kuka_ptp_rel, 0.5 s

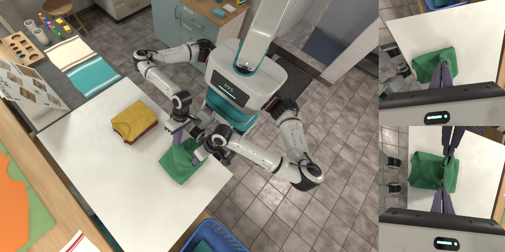R joints 95 26 -81 110 -96 88 -5, 446 -21 139, 26 18 -95, 96 -4 26, 4. L joints 108 39 -95 116 -88 80 161, 451 105 140, 27 -12 -96, 96 -9 28, 4. Torso joints 358. Base. Camera 673 207 980, -35 -26 -90, -70 71 7

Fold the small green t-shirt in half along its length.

R: PTP_REL {A1 -3.20, A2 0.54, A3 -3.87, A4 12.59, A5 -8.14, A6 -1.39, A7 11.87}
R: GRIP(1.4)
L: PTP_REL {A1 -2.87, A2 3.15, A3 -2.88, A4 13.82, A5 -9.64, A6 -2.68, A7 8.58}
L: GRIP(1.9)
